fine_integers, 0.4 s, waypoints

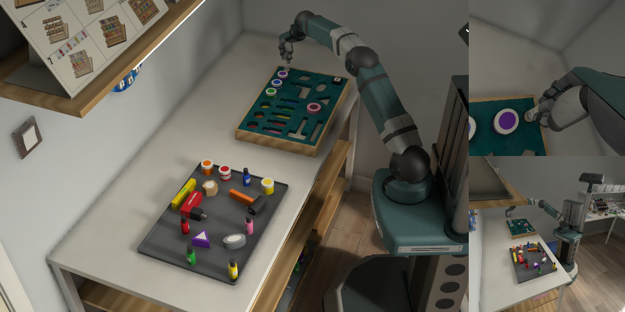R 390 -676 107, 2 1 -100, 39 -92 0, 15, tips 16 30 124, 21 60 125, 5 60 125. Base. Camera 482 1290 1338, 5 -75 -66, -100 -2 -6
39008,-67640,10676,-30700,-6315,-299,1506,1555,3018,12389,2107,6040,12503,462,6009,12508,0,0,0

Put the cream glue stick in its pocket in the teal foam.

39027,-67559,9604,-30712,-6297,-312,2,1562,3746,12191,2070,5659,12382,483,5677,12360,17,0,5
